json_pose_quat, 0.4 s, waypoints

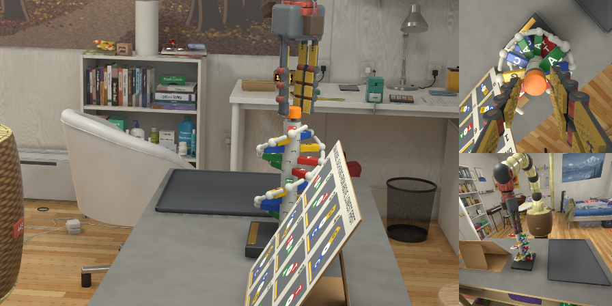R 740 -25 284, 0 0 -100, 71 71 0, 39. Camera 696 -1428 527, -5 97 -24, 100 6 3
{"arm": {"position": [0.740, -0.025, 0.284], "rotation": [0.001, -0.384, -0.923, 0.001], "gripper": 0.039}}

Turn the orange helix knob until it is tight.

{"arm": {"position": [0.740, -0.026, 0.285], "rotation": [0.001, 0.061, -0.998, 0.001]}}
